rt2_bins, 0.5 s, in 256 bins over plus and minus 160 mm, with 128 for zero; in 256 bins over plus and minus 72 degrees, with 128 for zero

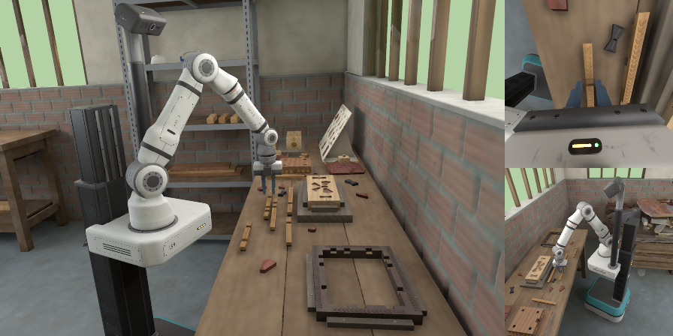R 288 422 47, 0 0 -100, 91 41 0, 25. Base. Camera 934 -837 554, -48 83 -28, 88 48 -5

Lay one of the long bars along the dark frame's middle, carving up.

0 127 132 112 128 128 129 198 128 128 128
